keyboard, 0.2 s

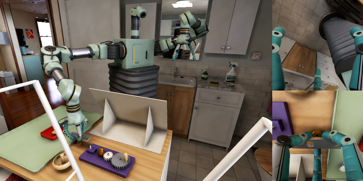R -285 470 602, 0 100 0, -62 0 78, 33, tips 0 -23 146, 19 9 146, -26 15 147. L 306 121 991, 0 100 0, -78 0 -63, 142, tips 0 82 147, 71 -41 147, -71 -41 147. Base. Camera 526, 1 34 94, 100 -2 0

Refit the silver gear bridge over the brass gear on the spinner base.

R> d4 r13 s3 x15 index 0 -1 0
